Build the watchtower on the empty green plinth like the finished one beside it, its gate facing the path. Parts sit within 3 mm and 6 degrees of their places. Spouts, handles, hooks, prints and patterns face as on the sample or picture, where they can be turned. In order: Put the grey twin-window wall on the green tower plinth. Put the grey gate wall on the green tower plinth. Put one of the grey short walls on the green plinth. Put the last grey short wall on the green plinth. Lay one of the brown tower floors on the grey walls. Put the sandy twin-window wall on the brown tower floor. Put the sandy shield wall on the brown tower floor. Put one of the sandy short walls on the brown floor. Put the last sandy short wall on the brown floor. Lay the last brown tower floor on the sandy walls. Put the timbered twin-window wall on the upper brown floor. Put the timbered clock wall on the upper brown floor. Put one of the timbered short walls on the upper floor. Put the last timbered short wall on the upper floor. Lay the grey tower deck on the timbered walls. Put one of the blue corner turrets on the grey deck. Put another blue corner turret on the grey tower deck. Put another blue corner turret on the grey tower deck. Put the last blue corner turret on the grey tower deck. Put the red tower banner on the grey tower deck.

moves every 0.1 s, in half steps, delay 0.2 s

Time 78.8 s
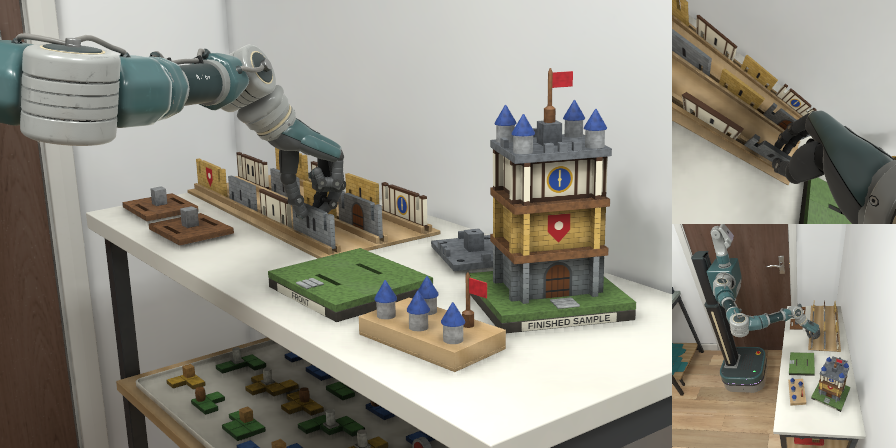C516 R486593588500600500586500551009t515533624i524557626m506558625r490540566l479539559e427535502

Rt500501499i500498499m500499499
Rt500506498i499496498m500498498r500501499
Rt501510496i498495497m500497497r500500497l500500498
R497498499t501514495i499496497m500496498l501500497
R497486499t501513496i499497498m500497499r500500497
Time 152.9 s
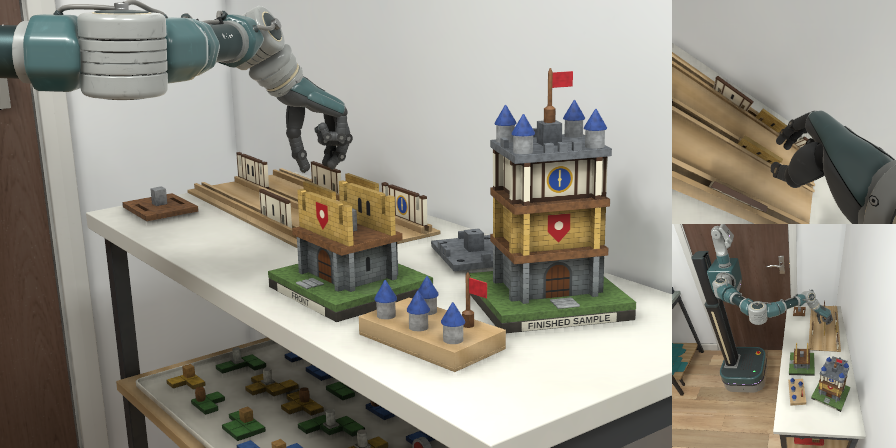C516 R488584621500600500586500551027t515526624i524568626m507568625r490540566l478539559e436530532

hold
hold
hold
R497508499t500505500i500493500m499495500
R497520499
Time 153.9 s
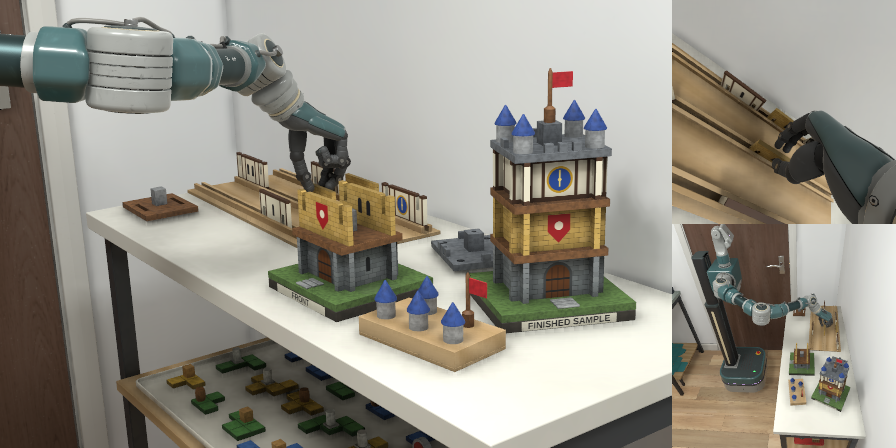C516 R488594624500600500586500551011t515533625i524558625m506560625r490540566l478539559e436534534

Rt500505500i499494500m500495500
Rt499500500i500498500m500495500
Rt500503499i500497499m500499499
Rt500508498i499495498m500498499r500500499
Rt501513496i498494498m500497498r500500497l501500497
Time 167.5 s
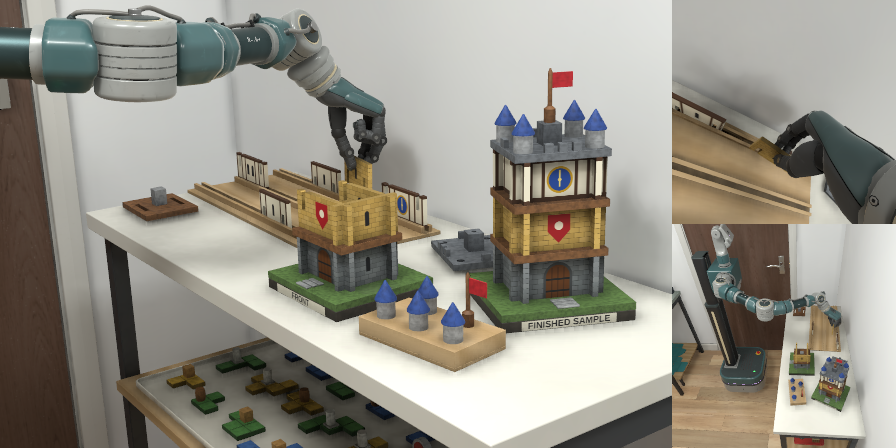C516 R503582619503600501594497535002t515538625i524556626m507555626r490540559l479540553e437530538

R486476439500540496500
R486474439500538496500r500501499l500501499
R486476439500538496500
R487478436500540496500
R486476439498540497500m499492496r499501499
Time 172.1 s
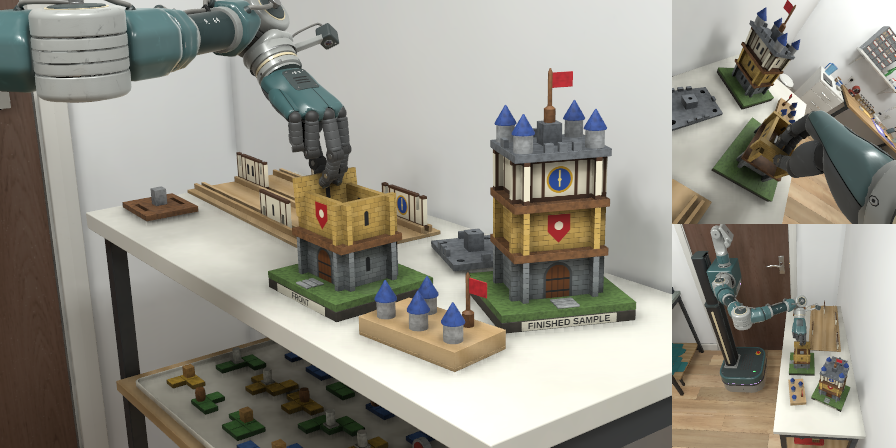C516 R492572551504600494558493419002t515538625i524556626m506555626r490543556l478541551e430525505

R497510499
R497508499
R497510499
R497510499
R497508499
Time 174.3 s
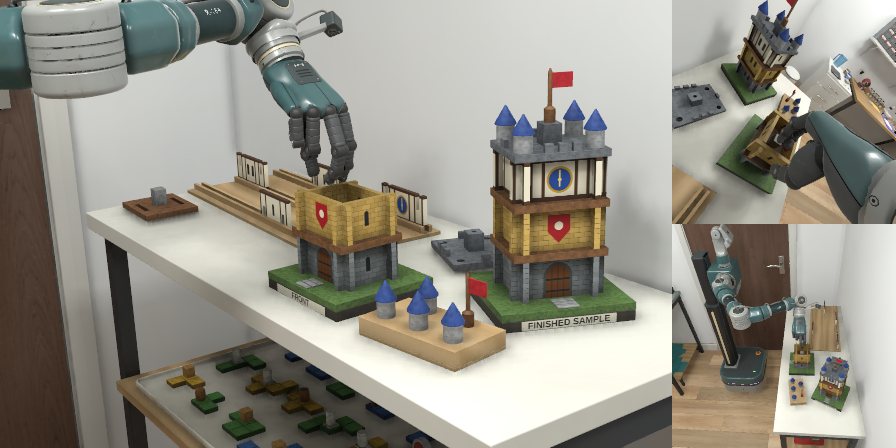C516 R490569554501600498559498419036t515521624i524572626m506572626r490541562l478540556e430523505

R438514578500468500500r500500502l500500502
R440516577501462502500r500500502e507502517
R442514573501460502500r500500502
R442514573500460500500l501500501
R442516573500462500500r500499501
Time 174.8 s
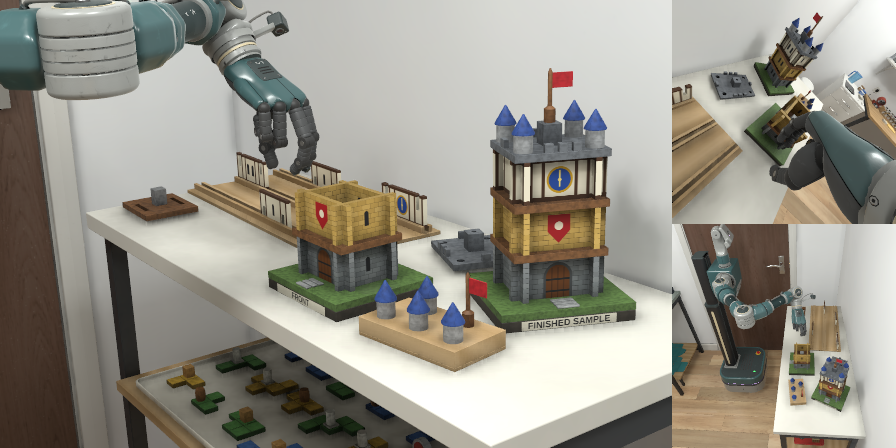C516 R476572573501600498577498437037t515521624i524573626m506572626r490541565l478540558e432524511

R442514573501462502500
R442514573501462502500l500499501e509500529
R444514572501462502500
R444512572502462499500
R442514573502460499500
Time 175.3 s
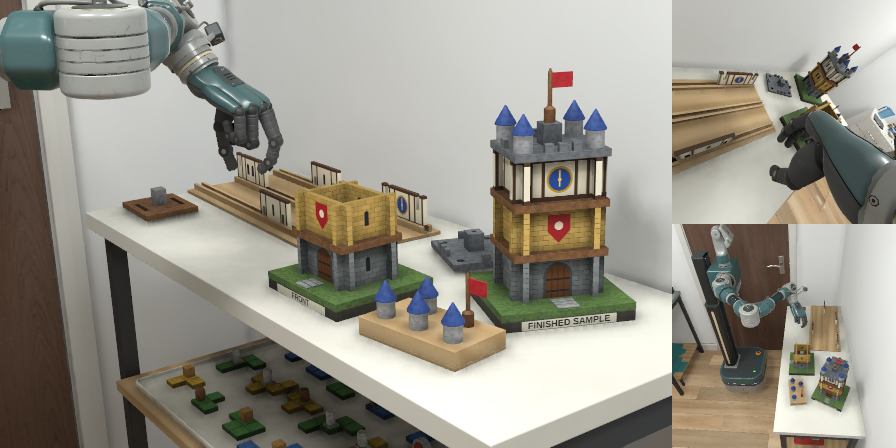C516 R462576591501600499594498467037t515521624i524573626m506572626r490540566l479539559e434526519

R442514573501460502500
R444514572501462502500
R444514572501462502500e506506543
R441516572500462500500e506502543
R442514573500462500500e504504548
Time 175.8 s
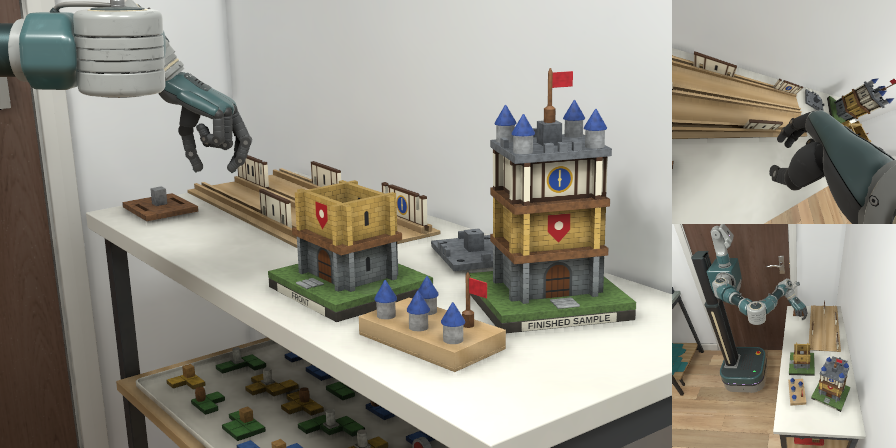C516 R448579610501600500600499500037t515521624i524573626m506572626r490540566l478539560e436528530

R442514573500462500500e502510549
R442514573501462502500e500508550
R441514574501462502500
R442514576500464500500
R442518576502470499500
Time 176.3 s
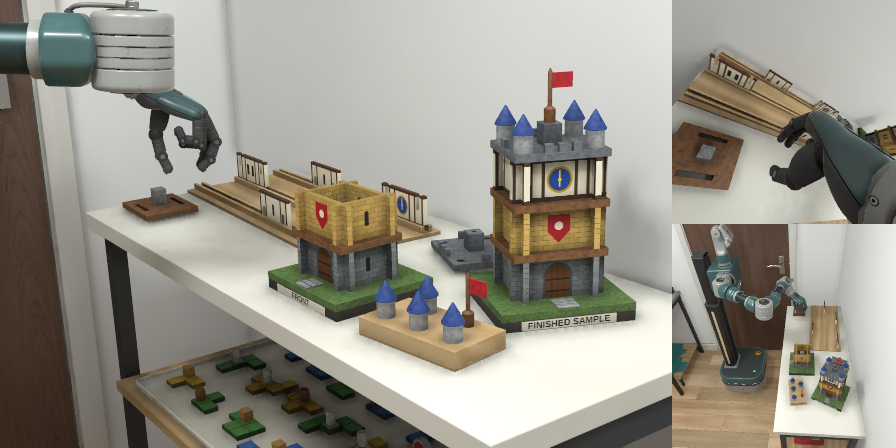C516 R435583627501600500595500531037t515521624i524573626m506572626r490540566l478539560e437529541

R447522569502480499500e491512562
R461528549501490502500
R478526526
R490518508
R495506503
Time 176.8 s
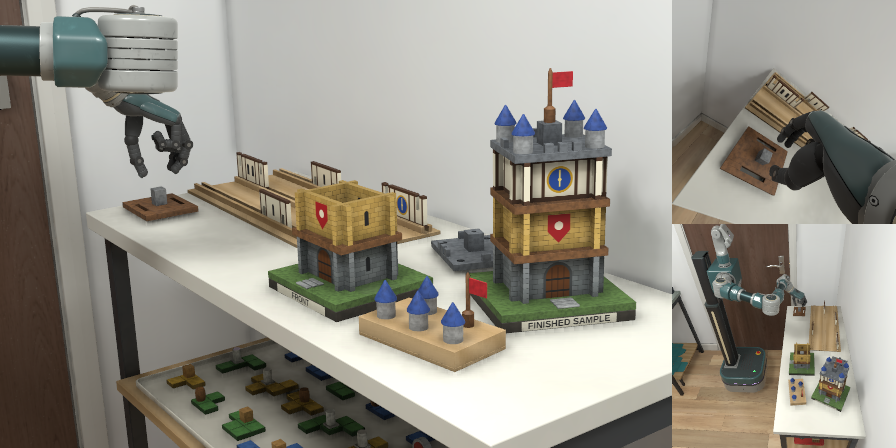C516 R421589645500600500586500552037t515521624i524573626m506572626r490540566l478539560e434533557

R498500501
hold
R498500501t500503500i500496500m500496500
R498510501t500505500i500494500m500494500
R498522501t500505500i500494500
R498532501t500505500i500494500m500494500
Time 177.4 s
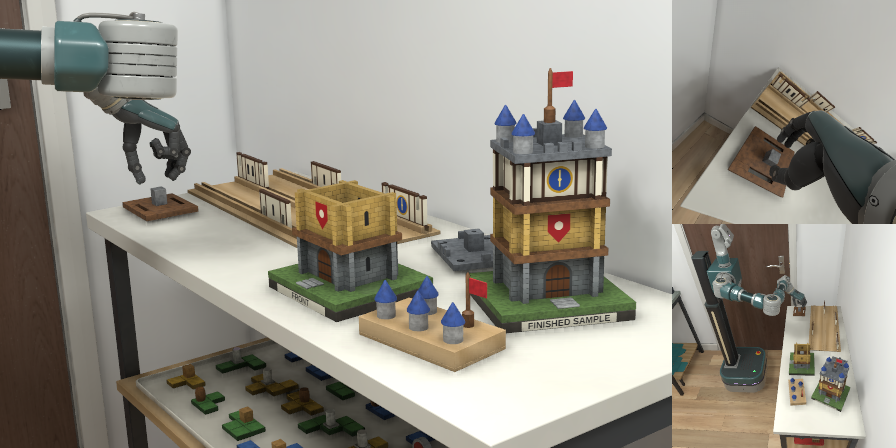C516 R421591646500600500586500552033t515522624i524571626m506571626r490540566l478539560e434534558

R498532501t500504500i500494500m500494500
R497526499t500504500i500494500m500494500
R496518500t500505500i500494500m500494500
R496510500t500505500i500494500
Rt500506498i499497498m500497498l501500499
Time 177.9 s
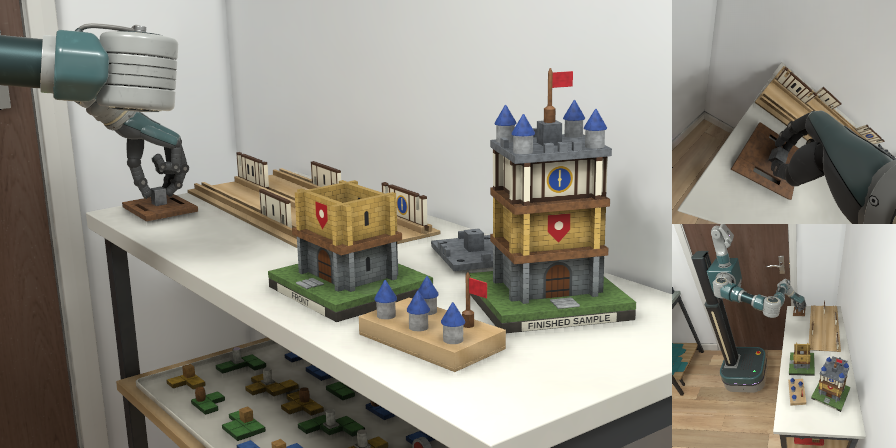C516 R421598646500600500586500552018t515528625i524562626m506562626r490540566l478539560e434539558

Rt501516495i498493497m500493496r500500498l501501498
Rt502525491i497489495m499489494r500500497l501500497
Rt503525490i498488495m499488494r500500497
Rt503525490i498487495m499488494r500500497l500500497
Rt503524491m500487494r500500497
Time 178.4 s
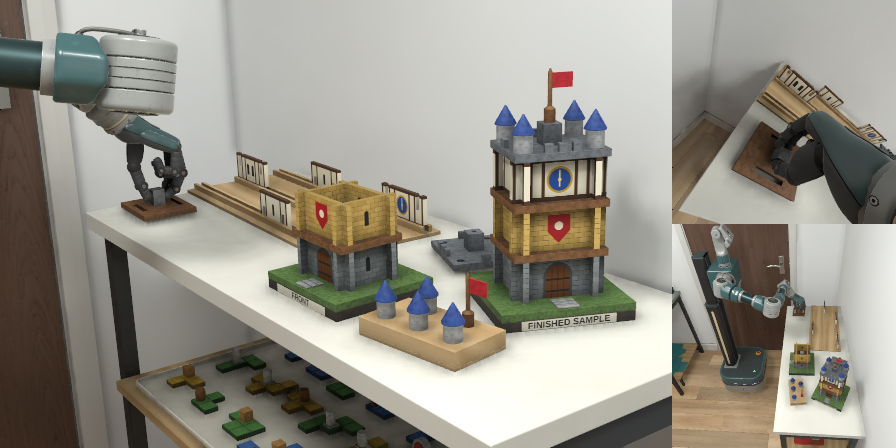C516 R421599646500600500586500552014t515531624i523559625m506560625r490540564l479539558e434539558

Rt502524491i498488496r500500497l501501498
R499490498t501517495i499492498m500491497r500500497l501501498
R503478496l500501498
R513464482i498491497r500501497l500500498
R528460459l500500498e513470449
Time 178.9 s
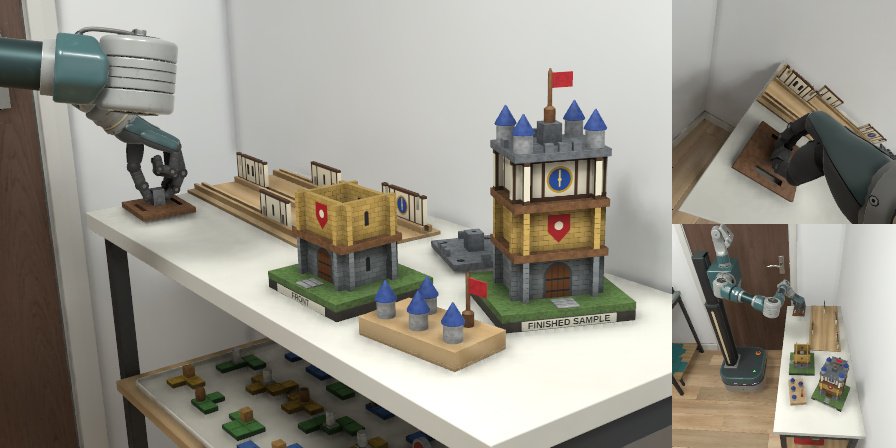C516 R421598646500600500586500552014t516531624i524560625m507560625r490540560l479540554e434538557

R545460436501498497500t502519494i498489496l500501498e514464423
R555464421t502522492m499490495r499501499
R558466415499498498500t503524491i497487495m499489494
R561466416498500497500t503526491r499501499
R561468416t503525491i497486495m499488495r500502499e491478397
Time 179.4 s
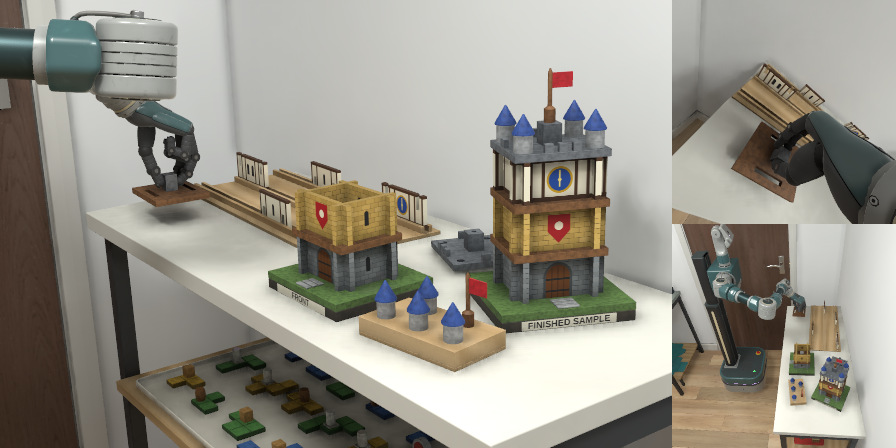C516 R431589632501600500585499552014t516530624i525560625m507560626r490541557l478541551e437531537

R560468414498498497500m499489495e484478397
R560468414e477480398
R560468414501498497500e470482402
R561468416500500496500e467484408
R560466414e463486413
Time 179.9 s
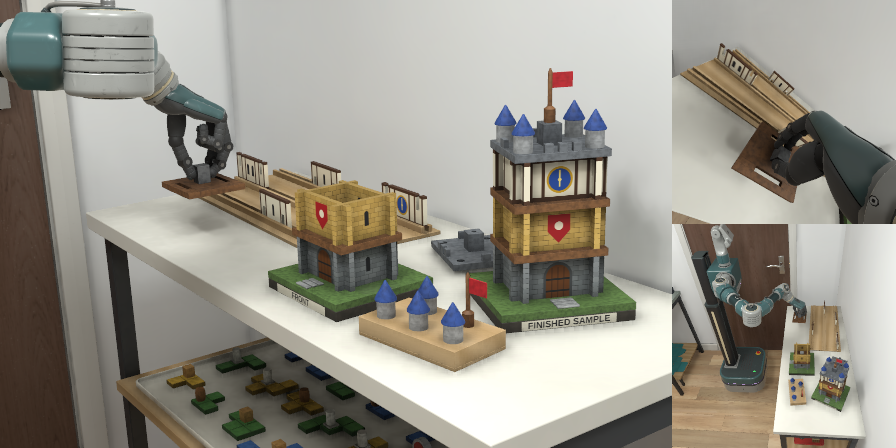C516 R447581610503600500585498553014t516530624i524559626m507559625r490543556l478541551e432526511

R560468414498500497500e461492418
R562466415e458492425
R561468416500498496500e456494433
R560466414e455494440
R560468414e456496446
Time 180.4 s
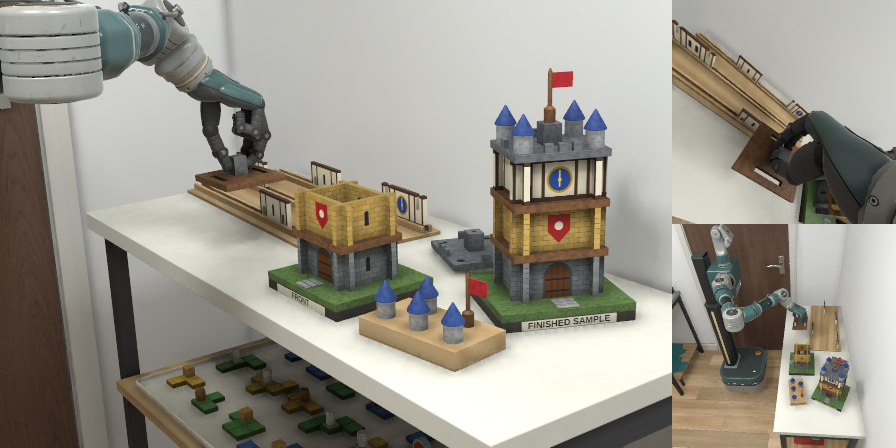C516 R464573587506600499584495554014t516530624i524559626m507559625r490543556l478541551e422523491

R561466416498500497500
R561466416
R560466414500498496500
R560468414
R560470414
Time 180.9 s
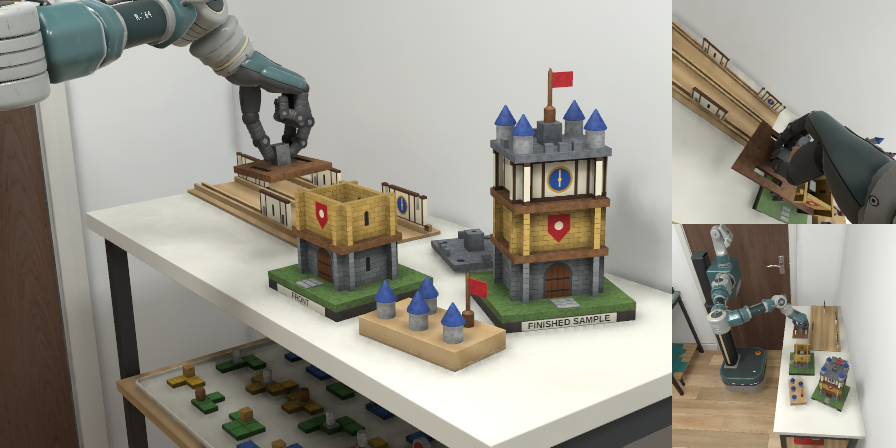C516 R480565565508600499584494554014t516530624i524559626m507559625r490543556l478541551e413523480

R556480420498500497500
R548494430
R534510449
R518522471
R506522490
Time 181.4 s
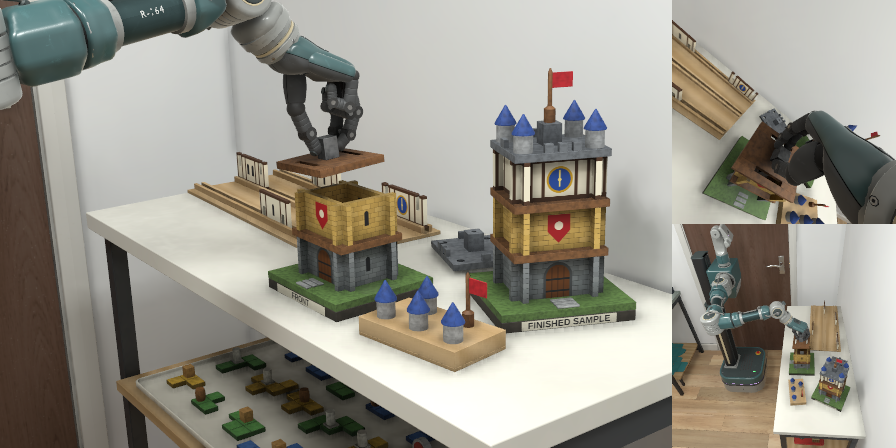C516 R495561545510599499583492555014t516530624i524559626m507559625r490543556l478541551e409523476

R499512498
Rt504525491i497485494l500501500
hold
hold
hold
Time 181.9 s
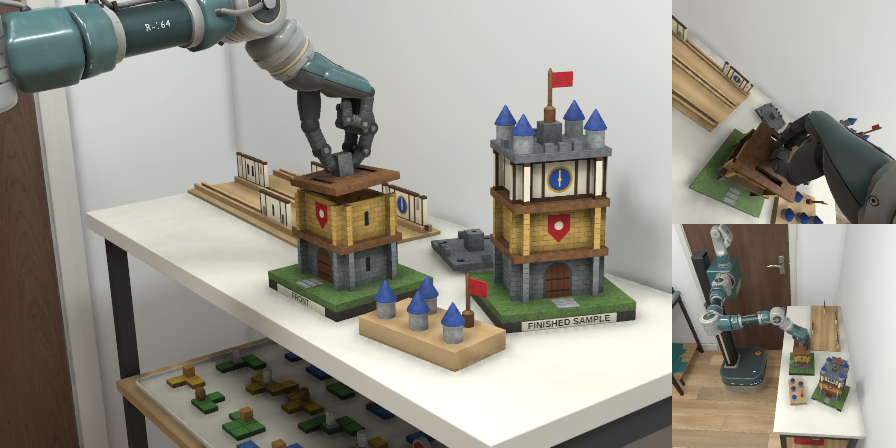C516 R497565542510599499583492555014t516530624i525559626m507559625r490543556l478542551e409523476

hold
R494498501
hold
hold
hold
R498498501500498500500
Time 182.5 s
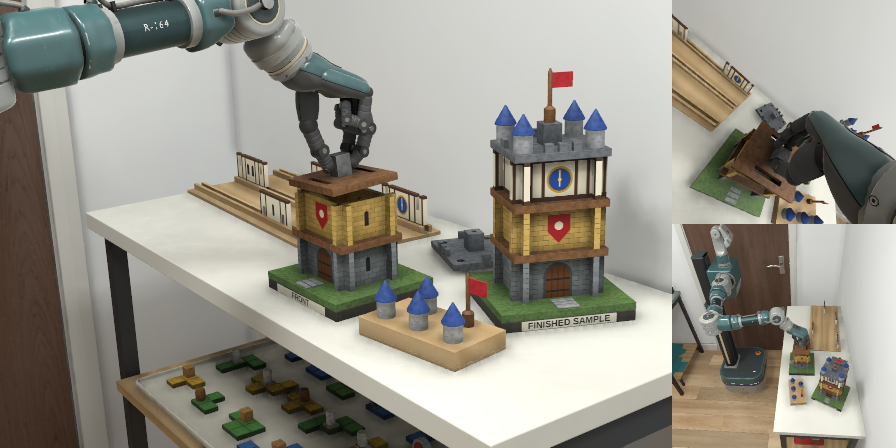C516 R496565542510599499583492555014t516530624i525559626m507559625r490543556l478542551e409523476

R499496503503492501500
R502496503504488500500m499490496
R502502503
R499506503
R497508502
R494506501
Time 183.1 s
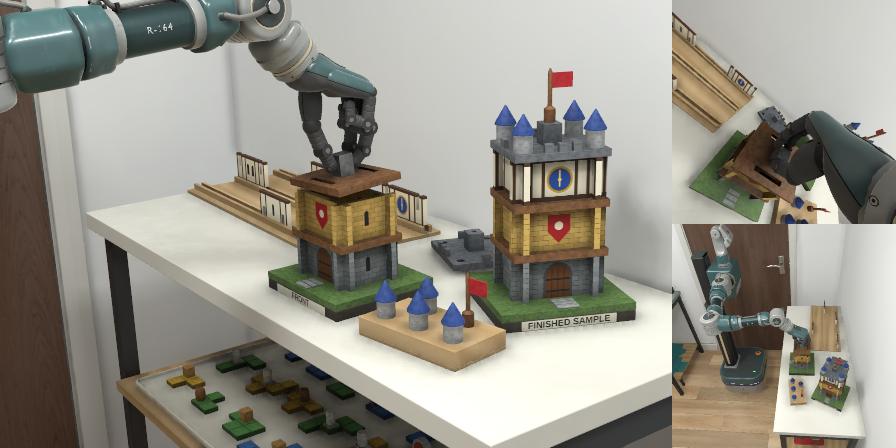C516 R497565543510599501580491560014t516530624i525559626m507559626r490543556l478542551e409524476

R492502502
R492500502499500503500
R496502500499500507500
R500504500500500512500
R504506500502500512500i496484493
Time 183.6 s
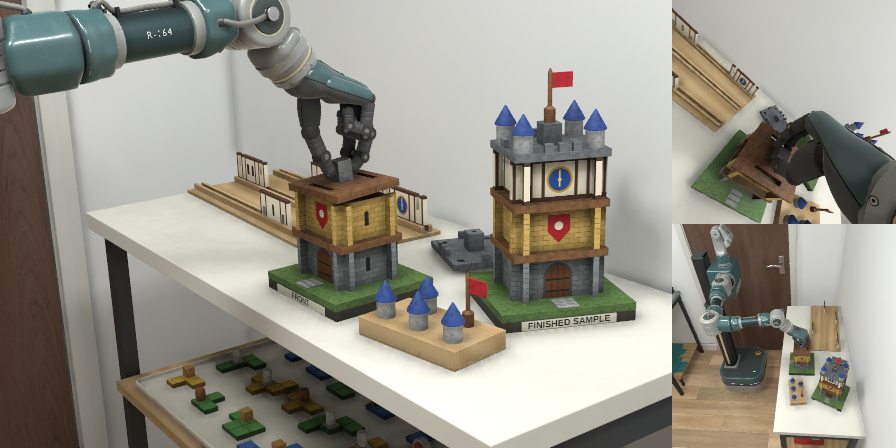C516 R496567543509600501580492560014t516530624i525559626m507559626r490543556l478542551e409524476

R507504501501500511500
R504502500
hold
hold
hold
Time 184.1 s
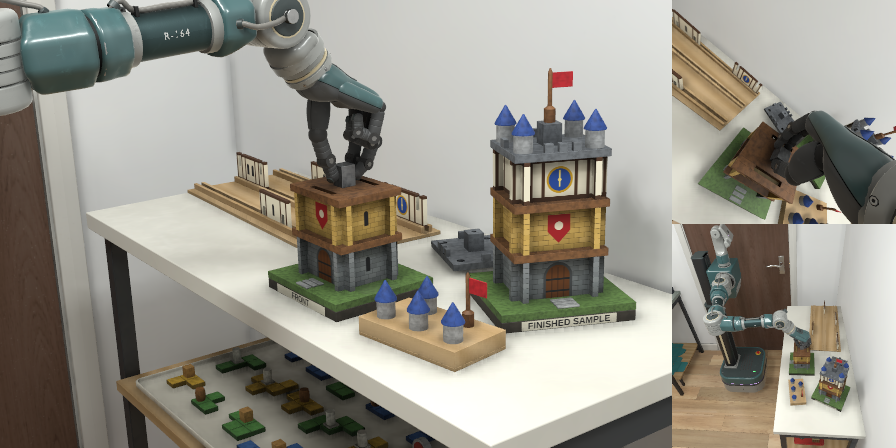C516 R498568543501600502580498560014t516530624i524559625m507559626r490543556l478542551e412524479

hold
R497500499
hold
R497502499
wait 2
R497500499t502514496i498491497m499495498
Rt500501500i500499500m500499500
Rt500499500i500501500m500501500
Rt500499500i500501500m500502500
Rt500499500i500502500m500502500
Rt500498500i500502500m500503500
Rt500494499i500507499m500507499r500499502l500499501
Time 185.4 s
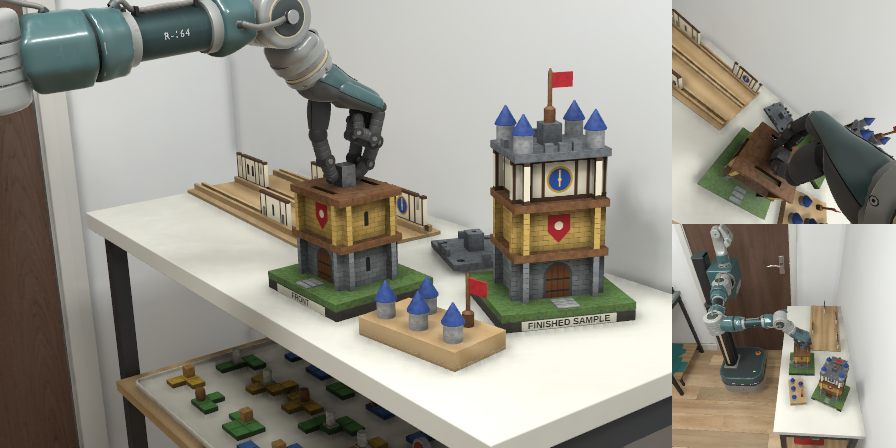C516 R498568542501600502580498560018t516528625i525561626m507561626r490543556l478542551e412524479

R497494502t499496499i499506499r500498506l501498505
R497478502t499499500r500499504l500499503
R497462502i499501500r500497504l501498505
R494456510r500498504l500500503
R489462525t500501500
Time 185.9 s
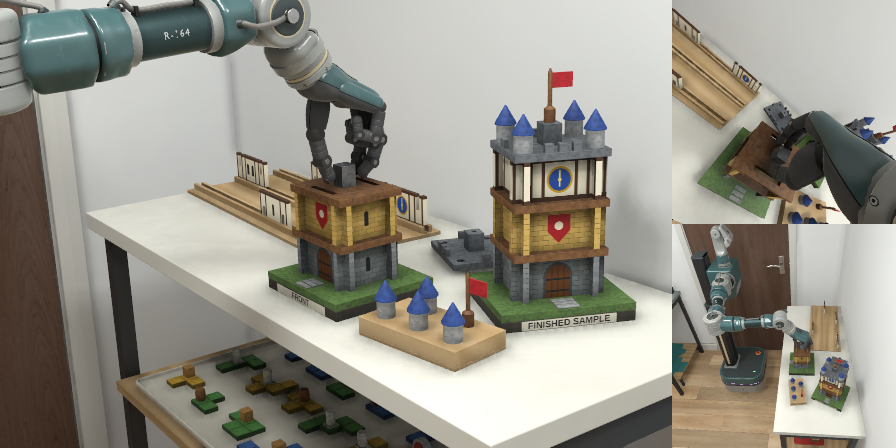C516 R498566542501600502580498560029t516524624i524568625m507568625r490541561l478541555e412523479

R481478552l500500502
R476496575r500501502
R469510595
R466516604500502500500l501500501
R464518607
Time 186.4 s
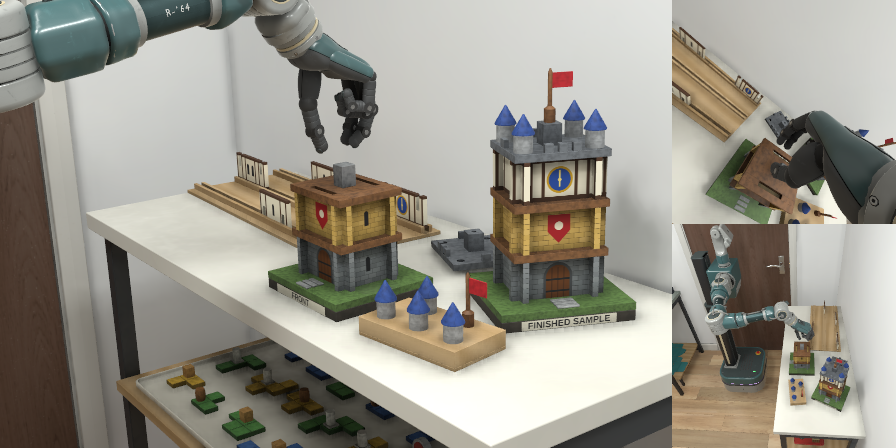C516 R494561554501600502580498560028t515525624i523568625m507568625r490540565l478540558e416523483

R464518607500504500500l500499501
R464518607
R464516607500504500500
R465516606
R465518606498502501500
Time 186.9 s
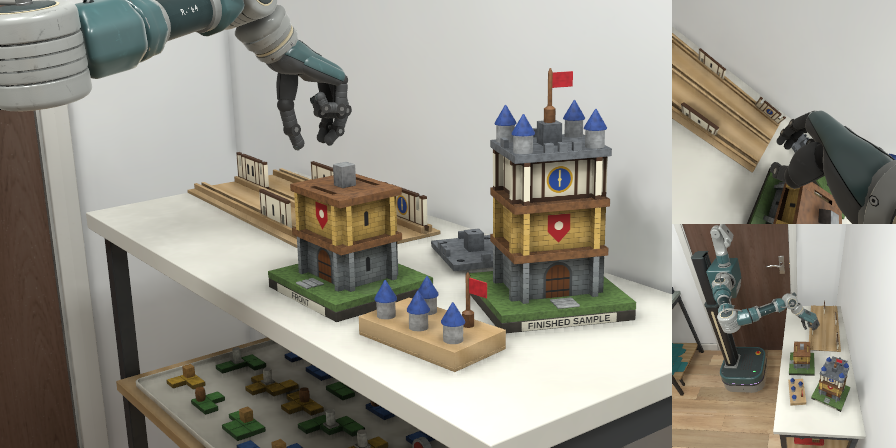C516 R486566582501600501582499558028t516525624i523568625m507568625r490540566l478539560e426524497

R465518606500502500500
R464516607500504500500
R464516607
R464518607500502500500
R465518606500502500500
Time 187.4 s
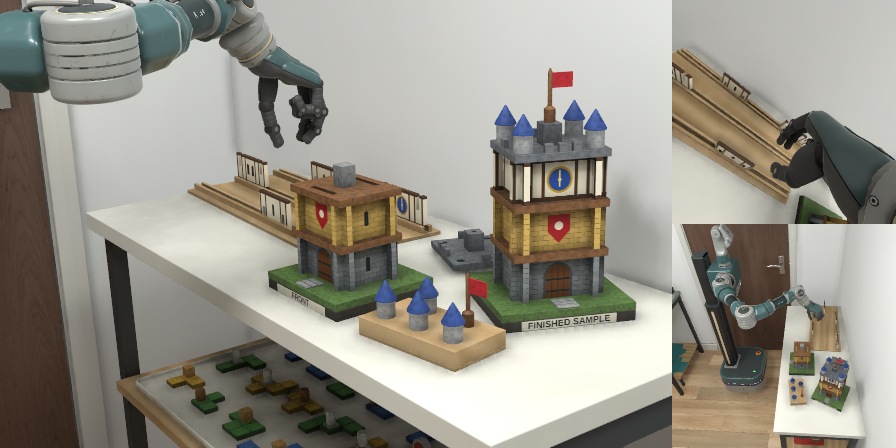C516 R478570609500600501583499555028t516525624i523568625m507568625r490540566l478539560e434527518

R465516606500504500500
R465516606
R464518607500504500500
R464518607
R464518607499502498500e490446609
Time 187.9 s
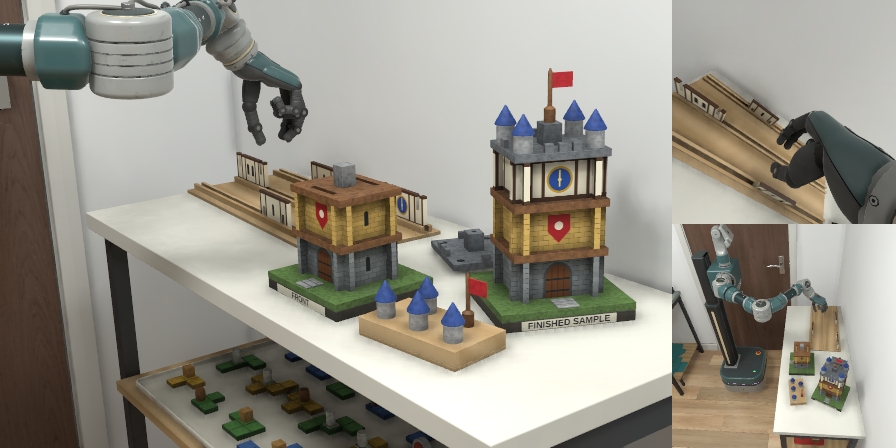C516 R469575637500600500585500553028t516525624i523568625m507568625r490540566l478539560e437530543

R465516606499502498500e483444608
R469510604501504497500e472478610
R465524597e467518601
R472522585
R479526557
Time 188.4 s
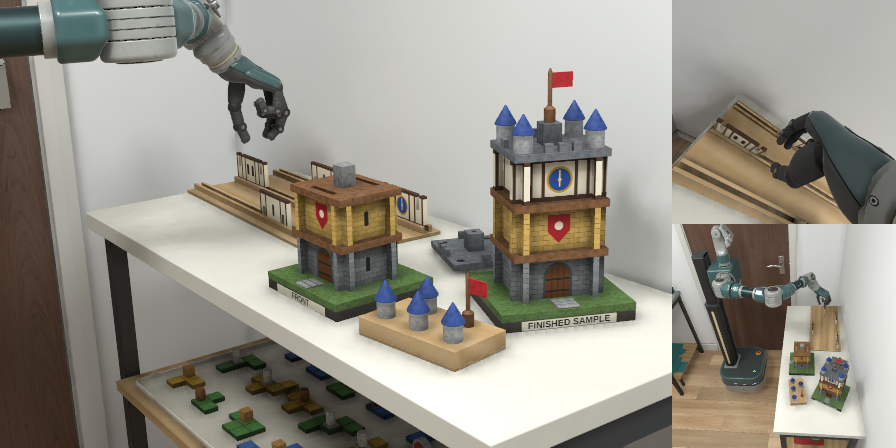C516 R461580664500600500586500551028t516525624i523568625m507568625r490540566l478539560e431525571

R488526532
R494518510
hold
R497500499500500500500
hold
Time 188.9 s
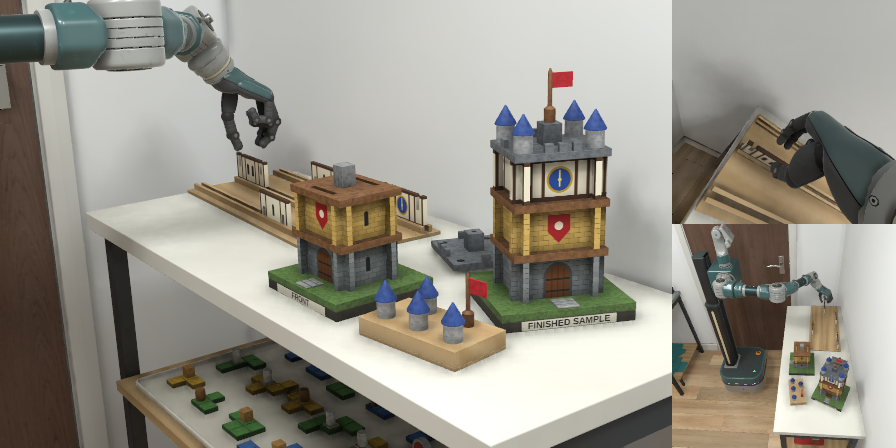C516 R458585675500600500586500551028t516525624i523568625m507568625r490540566l478539560e427528579

hold
R498510501t499503500i500499500m500498500
R498522501t499505500i500497500m500495500
R497530499
R497528499500502500500t500504500i500497500m500495500
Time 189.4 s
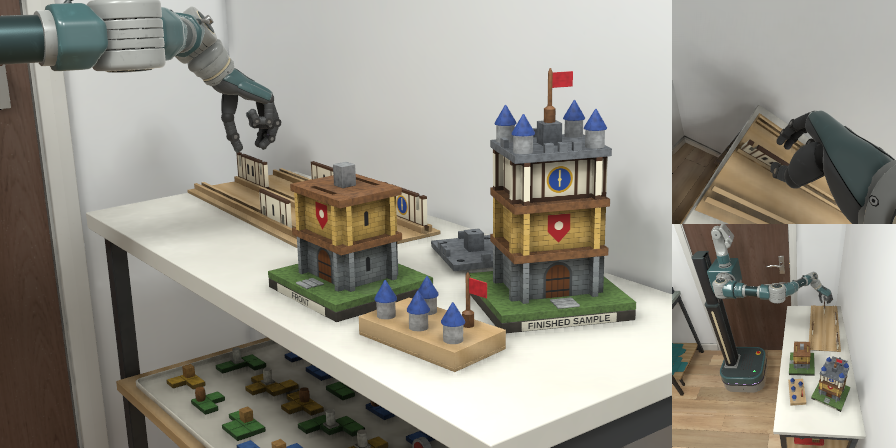C516 R458587675500600500586500551026t515526624i523567625m507567625r490540566l478539560e427529579

R497522499t500504500i500497500m500495500
R498516501t500504500i500497500m500495500
Rt500504500i500497500m500495500
Rt500504500i500496500m500495500
Rt500504500m500495500
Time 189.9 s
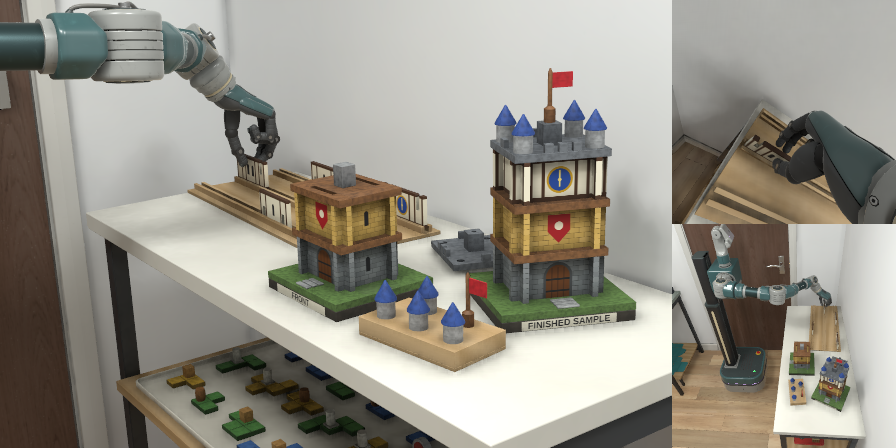C516 R458593675500600500586500550013t515533624i523562625m507559625r490540566l478539560e426532580

Rt500504500i500496500m500495500
Rt500499500i500496500m499500500
hold
R496500500t500500499i500496500
Ri500496501
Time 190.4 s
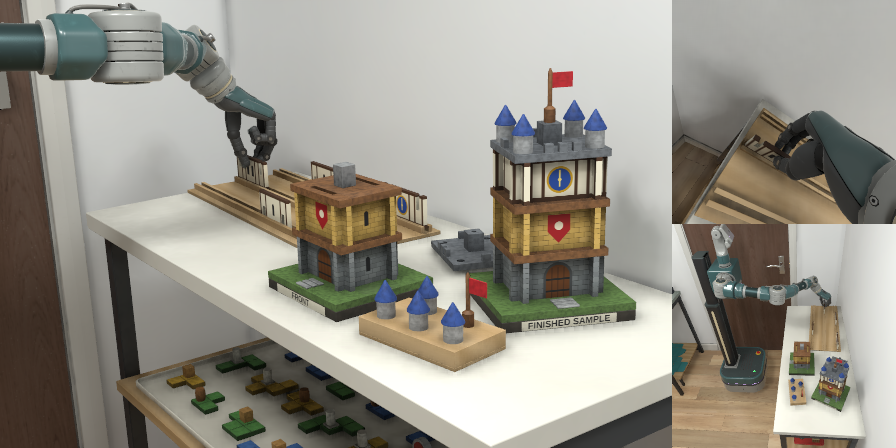C516 R458593675500600500586500550006t515535625i524557625m506556626r490540566l478539560e426532580

Rt500501500i500496500
Rt500503499i500499499m500498499
Rt501508498i499498498m500496498r500500498l501501498
Rt501513496i499497498m500495498r500500497
Rt501511497i499496498l501501497
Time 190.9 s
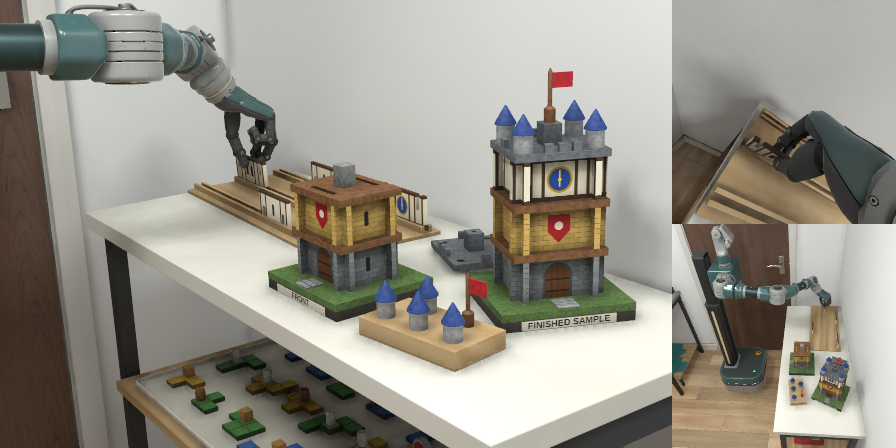C516 R458593675500600500586500550005t515535624i524554626m506555625r490540566l478539560e426532580

Ri499495498r500500497
Rm500495498r500500497l501500498
Rt501509497l500500498
R500498500r500500497l500500498
hold
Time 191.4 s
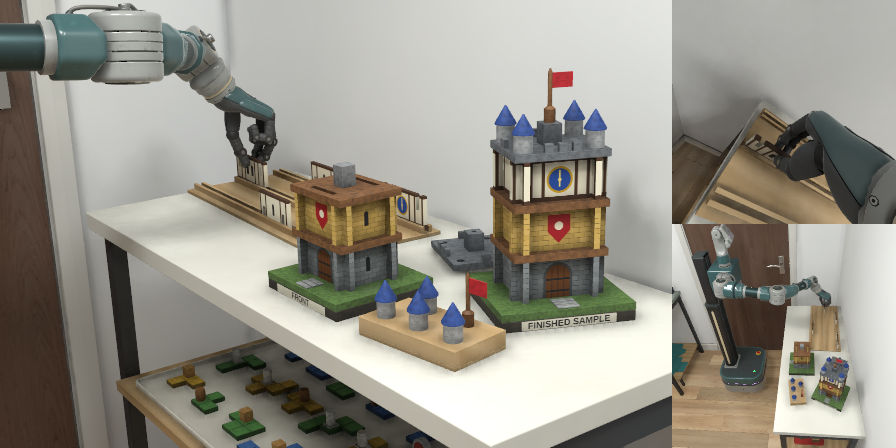C516 R458593675500600500586500550003t515537624i524555625m506555625r490540561l479540556e426532580

R497498499r500501497l500501498
hold
hold
R497482499r499501498l500501498
R501468497
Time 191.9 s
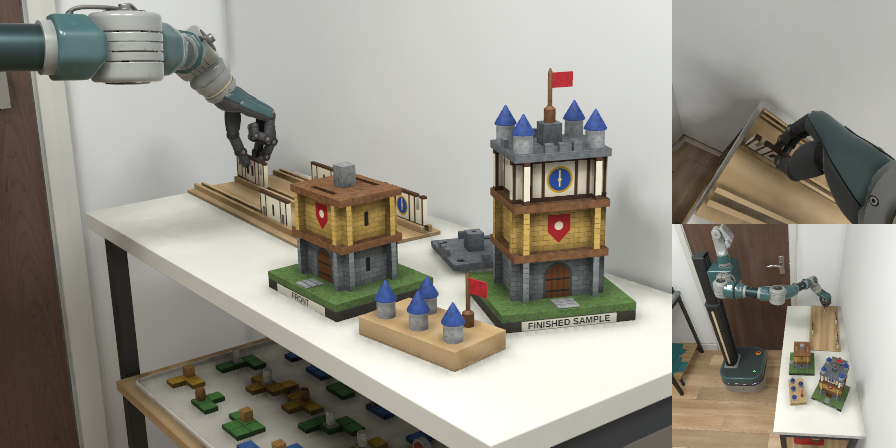C516 R458593675500600500586500550003t515537624i524555625m506555625r490541558l479541553e426532580

R508456482e510474485
R520458461r500502499e519474464
R537464436e528478439
R547472416501498497500e533488420
R554472408503498496500e531486407
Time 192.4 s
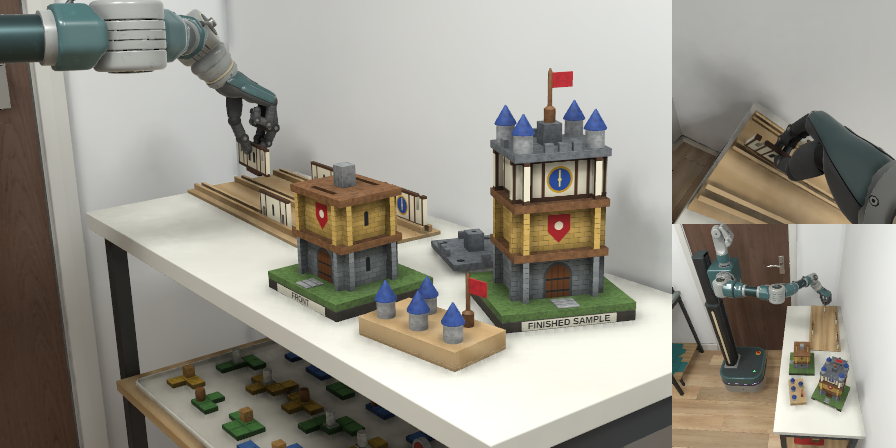C516 R461585670500600500586500550003t515537624i524555625m506555625r490542556l478542551e430527572

R553474406503498496500e525488410
R553472406503500496500
R549476406502498495500
R548474405502498495500
R547474403502498495500
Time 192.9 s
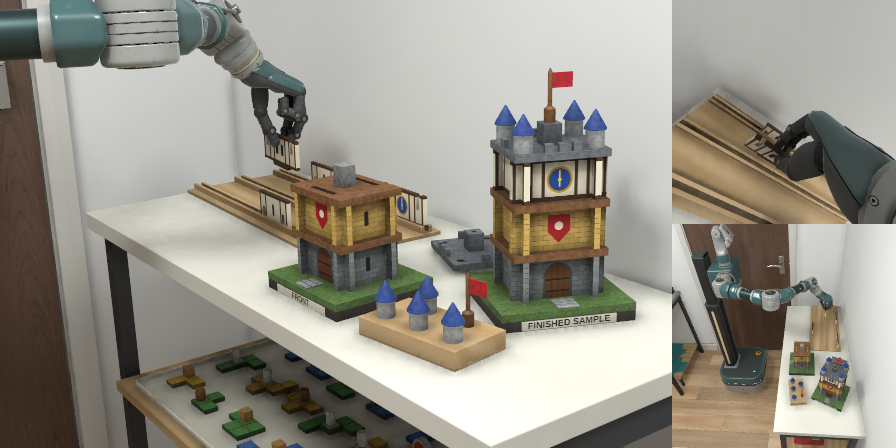C516 R475578646503600502586496551003t515537624i524555625m506555625r490543556l478542551e436524548

R544474402504500495500
R541474401504500495500
R538474401503498496500
R536474400502498495500t501508498m499494497
R532474397502498495500
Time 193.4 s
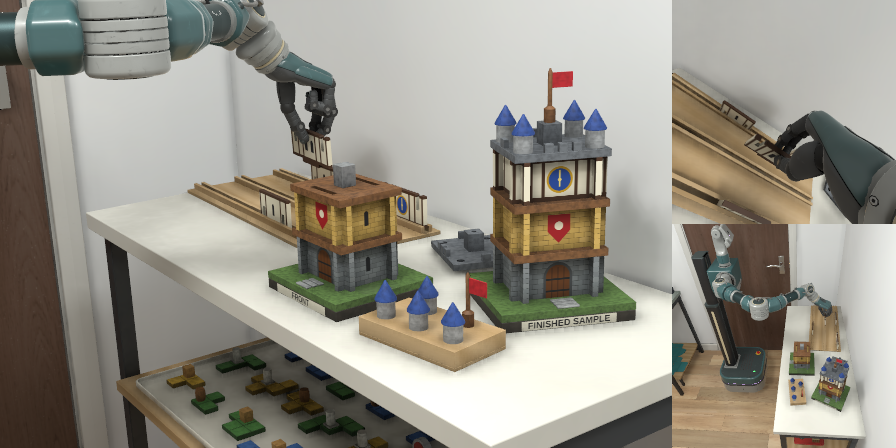C516 R487572621508600505585491552003t515537624i524555625m506555625r490543556l478542551e436524524

R527474396503500496500
R524474395503500496500
R522474396504498495500
R518474394502498495500
R513474392502498495500
